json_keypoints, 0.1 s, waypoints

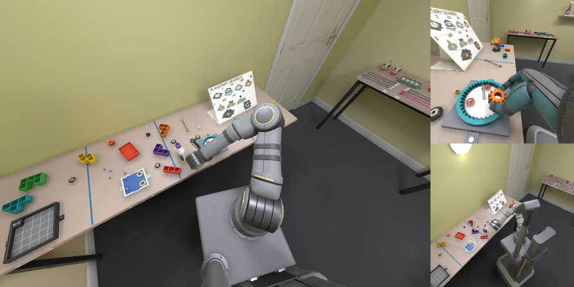R 430 59 62, 64 3 -77, 4 -100 0, 18, tips 13 18 104, 12 59 105, 6 38 54. Base. Camera 10 143 715, 55 -13 -82, -23 -97 0
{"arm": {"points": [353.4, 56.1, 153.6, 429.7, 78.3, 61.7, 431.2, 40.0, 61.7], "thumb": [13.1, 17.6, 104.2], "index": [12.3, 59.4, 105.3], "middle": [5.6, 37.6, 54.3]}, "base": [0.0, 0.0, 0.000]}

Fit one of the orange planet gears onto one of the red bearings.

{"arm": {"points": [354.6, 57.6, 154.7, 430.3, 70.4, 61.8, 430.8, 48.2, 61.8], "thumb": [13.7, 22.0, 103.5], "index": [12.6, 55.1, 104.4], "middle": [5.6, 37.7, 54.5]}, "base": [0.0, 0.1, 0.000]}
